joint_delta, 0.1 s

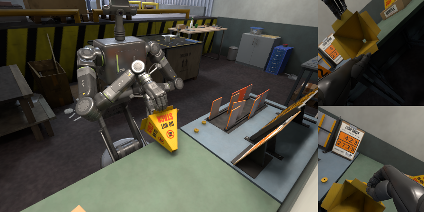R joints 60 22 -54 122 23 -102 73, 471 -27 1035, 22 21 -95, 97 -8 21, 0, tips 15 40 123, 19 53 125, 4 51 126, -12 50 122, -28 52 110. L joints 25 32 -83 133 -24 -88 73, 291 36 809, 26 -5 -97, -95 19 -26, 29, tips 55 -104 74, 27 -144 97, 4 -153 102, -18 -145 97, -40 -123 85. Torso joints 310. Base. Camera 1018 -504 1487, -66 54 -53, 62 79 3

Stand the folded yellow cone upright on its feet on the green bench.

R501529481514429556487500t505536479i500478489m501487493r500497500l500497500 L500499500499500500500500t500500500i500500500m500500501r500500500l500500500 B500500500
